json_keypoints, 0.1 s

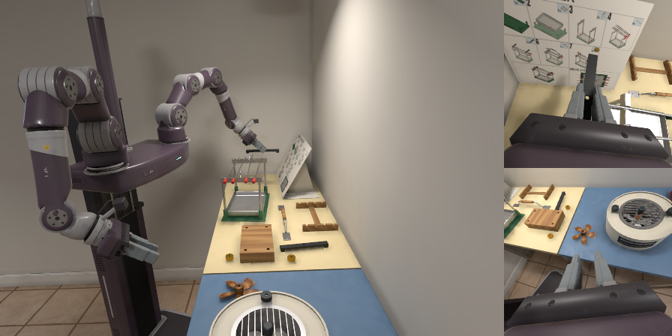R 330 -358 219, 58 49 -64, 65 -76 0, 26. L 310 630 234, 69 17 -70, 24 -97 0, 18. Base. Camera 800 -876 631, -33 89 -30, 94 33 -5
{"right": {"points": [259.5, -417.7, 296.3, 314.7, -340.8, 219.0, 344.6, -376.0, 219.1]}, "left": {"points": [227.7, 609.5, 318.7, 315.1, 611.3, 234.3, 305.8, 648.6, 234.2]}, "base": [0.0, 0.0, 0.000]}

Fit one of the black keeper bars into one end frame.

{"right": {"points": [259.6, -417.8, 296.3, 314.7, -340.8, 219.1, 344.6, -376.0, 219.1]}, "left": {"points": [215.2, 570.5, 350.9, 300.5, 579.7, 266.4, 295.9, 599.1, 266.3]}}
